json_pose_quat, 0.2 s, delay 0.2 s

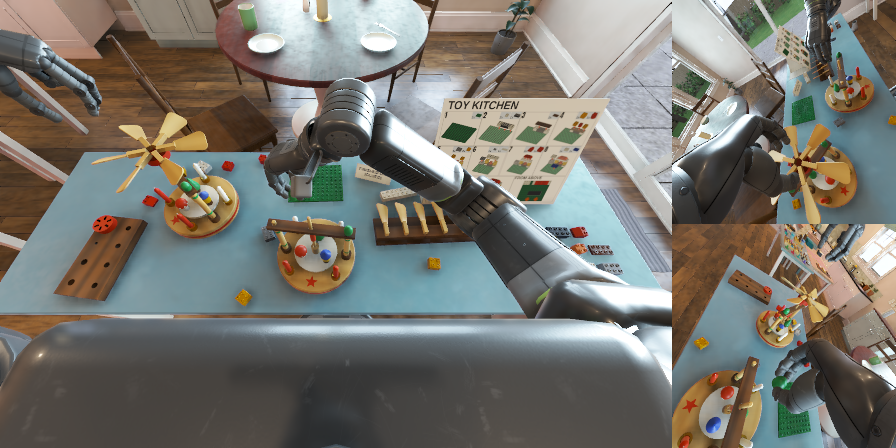R 342 91 301, 0 0 -100, 38 93 0, 13, tips 15 32 124, 23 60 125, 6 59 125, -10 43 56, -22 42 51. L 432 470 422, 0 0 -100, -42 91 0, 44, tips 15 -17 124, 24 -76 125, 6 -76 126, -10 -40 66, -21 -39 60. Base. Head 0 62. Camera 57 3 705, 47 0 -89, 0 -100 0
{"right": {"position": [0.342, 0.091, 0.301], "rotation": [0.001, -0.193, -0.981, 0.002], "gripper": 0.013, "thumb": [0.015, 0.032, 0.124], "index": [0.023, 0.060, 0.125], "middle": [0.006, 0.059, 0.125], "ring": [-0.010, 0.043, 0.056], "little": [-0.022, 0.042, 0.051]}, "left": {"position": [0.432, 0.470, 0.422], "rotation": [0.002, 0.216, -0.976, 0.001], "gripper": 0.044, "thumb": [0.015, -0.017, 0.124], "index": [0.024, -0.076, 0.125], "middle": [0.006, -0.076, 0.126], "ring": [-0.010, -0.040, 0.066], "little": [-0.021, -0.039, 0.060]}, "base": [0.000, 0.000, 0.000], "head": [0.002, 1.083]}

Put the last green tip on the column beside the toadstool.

{"right": {"position": [0.324, 0.147, 0.248], "rotation": [0.002, -0.188, -0.982, -0.001], "gripper": 0.000, "thumb": [0.015, 0.042, 0.121], "index": [0.022, 0.055, 0.124], "middle": [0.006, 0.054, 0.123], "little": [-0.021, 0.042, 0.051]}, "left": {"rotation": [0.001, 0.217, -0.976, 0.001], "thumb": [0.015, -0.016, 0.124], "index": [0.024, -0.075, 0.125], "ring": [-0.010, -0.040, 0.065], "little": [-0.021, -0.040, 0.059]}}
